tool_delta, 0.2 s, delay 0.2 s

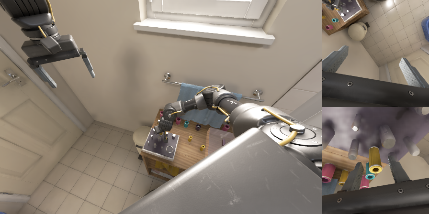R 2 767 433, -12 94 31, -93 0 -38, 54. L -297 241 337, 0 100 0, -88 0 -47, 110. Base. Camera 867, 0 76 65, 100 0 0

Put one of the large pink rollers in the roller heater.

R477476461502500506500 L500500500 B500500500
